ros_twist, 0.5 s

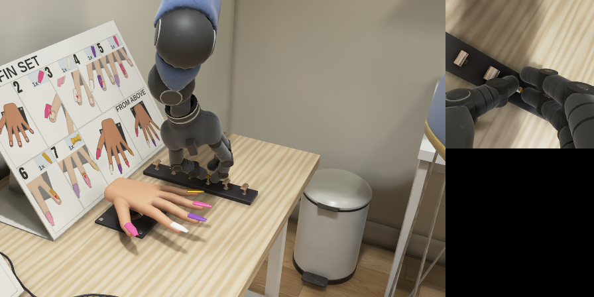R 616 -119 39, -26 -39 -89, -97 6 25, 1, tips 0 -13 177, 15 9 177, -15 13 179. Base. Camera 671 779 599, -8 -87 -49, -100 7 4

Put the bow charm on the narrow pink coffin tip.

twist: {linear: {x: 0.003, y: 0.022, z: 0.067}, angular: {x: 0.04, y: -0.29, z: 0.27}}
gripper: {position: 0.000}
thumb: {thumb_x: 0.000, thumb_y: 0.000, thumb_z: 0.000}
index: {index_x: 0.000, index_y: 0.000, index_z: 0.000}
middle: {middle_x: 0.000, middle_y: 0.000, middle_z: 0.000}
cmd_vel: {linear: {x: 0.000, y: 0.000}, angular: {z: 0.000}}
